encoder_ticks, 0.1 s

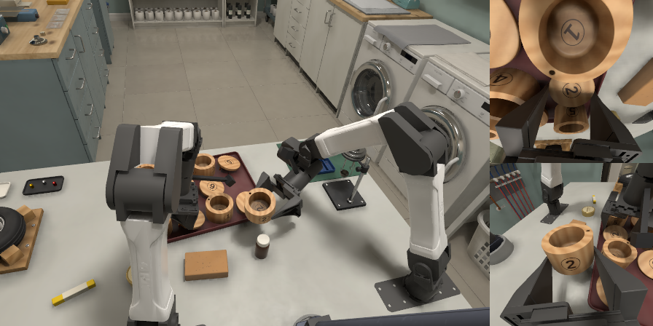R joints 29 28 107 43 23 88, 294 27 111, -43 82 -38, 87 49 8, 74. L joints 16 20 102 68 101 103, 363 201 27, -10 22 -97, -99 5 12, 74. Camera -159 224 690, 71 -22 -67, -24 -97 6
2374,2364,3264,2536,2304,3049,74,2233,2275,3208,2817,3195,3225,74

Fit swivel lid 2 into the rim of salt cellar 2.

2374,2364,3264,2536,2304,3049,68,2233,2272,3200,2824,3194,3225,69
